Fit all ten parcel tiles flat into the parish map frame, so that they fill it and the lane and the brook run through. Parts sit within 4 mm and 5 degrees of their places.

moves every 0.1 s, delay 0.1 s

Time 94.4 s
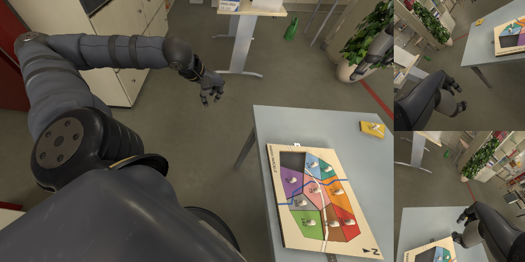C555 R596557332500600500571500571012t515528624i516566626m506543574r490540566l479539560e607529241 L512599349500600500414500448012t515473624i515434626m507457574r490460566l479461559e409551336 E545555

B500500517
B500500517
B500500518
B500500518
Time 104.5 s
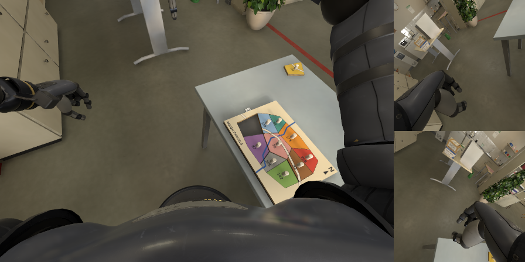C562 R486557372500600500492500600012t515528624i516566626m506543574r490540566l479539560e564529323 L415597316500600500486500401012t515473624i515434626m507457574r490460566l479461559e360549229 E494562

R550523513500508500500
R556526515500509500500
R559527515500510500500
R559527515500510500500
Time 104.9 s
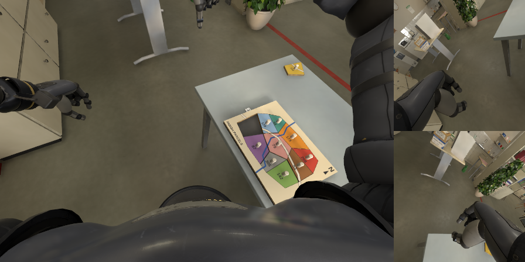C562 R507567378500600500505500600012t515528624i516566626m506543574r490540566l479539560e581535320 L415597316500600500486500401012t515473624i515434626m507457574r490460566l479461559e360549229 E494562

R559527515500510500500
R559527515500510500500
R559527515500510500500
R559527515500510500500
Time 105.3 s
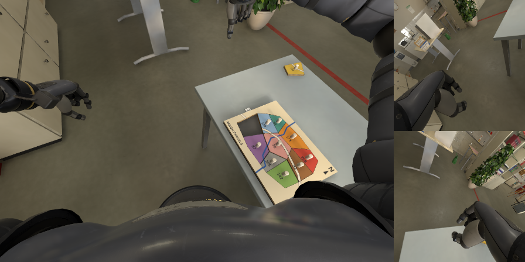C562 R533579385500600500520500598012t515528624i516566626m506543574r490540566l479539560e597542314 L415597316500600500486500401012t515473624i515434626m507457574r490460566l479461559e360549229 E494562

R559527515500510499500
R559528515500510499500
R558527516500510500500
R559527515500510500500
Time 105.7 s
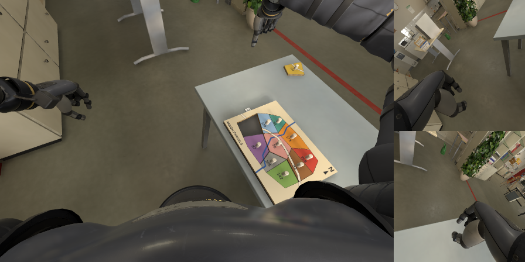C562 R558591391500600500534500594012t515528624i516566626m506543574r490540566l479539560e606547308 L415597316500600500486500401012t515473624i515434626m507457574r490460566l479461559e360549229 E494562

R559527515500510500500
R559527515500510500500
R558527515501510500500
R558528515501510500500
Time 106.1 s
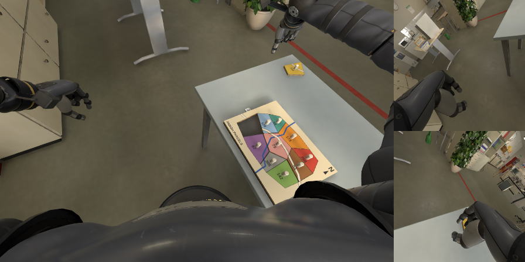C562 R583602398500600499548501588012t515528624i516566626m506543574r490540566l479539560e610552304 L415597316500600500486500401012t515473624i515434626m507457574r490460566l479461559e360549229 E494562

R558527515501510499500
R556526515500509499500
R552524514500509500500
R543519512501508500500
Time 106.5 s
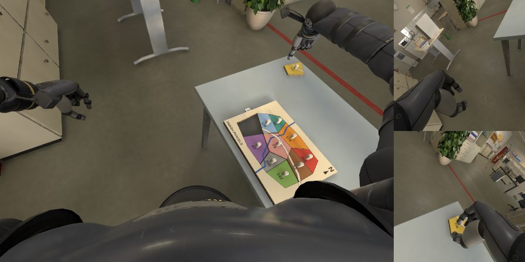C562 R608614404500600499559501580012t515528624i516566626m506543574r490540566l479539560e608557306 L415597316500600500486500401012t515473624i515434626m507457574r490460566l479461559e360549229 E494562

R532515509501506499500
R519512505
R508510503501501500500
R502507502
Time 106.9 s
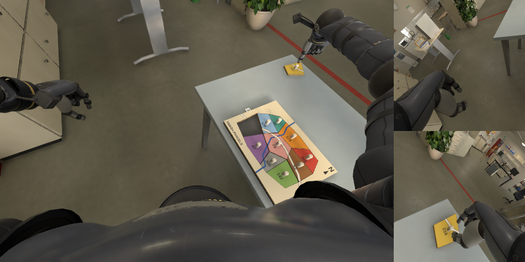C562 R621621407500600499565500576012t515528624i516566626m506543574r490540566l479539560e603560309 L415597316500600500486500401012t515473624i515434626m507457574r490460566l479461559e360549229 E494562

R500505501
R500503500
R499502500
hold
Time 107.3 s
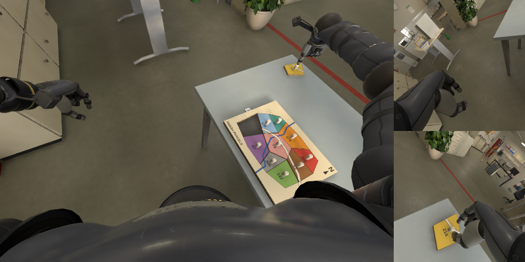C562 R621623408500600500565500576012t515528624i516566626m506543574r490540566l479539560e603561309 L415597316500600500486500401012t515473624i515434626m507457574r490460566l479461559e360549229 E494562

hold
hold
R501506501
R501513501t500504500i500494499
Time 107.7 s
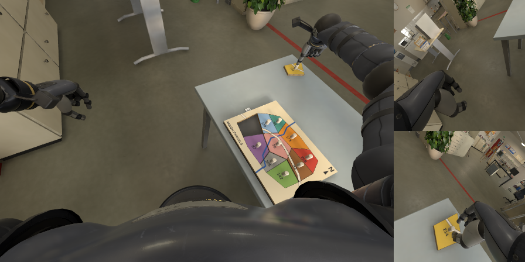C562 R621624408500600500565500576012t515528624i516566626m506543574r490540566l479539560e602561309 L415597316500600500486500401012t515473624i515434626m507457574r490460566l479461559e360549229 E494562

R501517501
R501516500t500504500i500494500
R501511500t500504500i500496500
R500505500i501496500
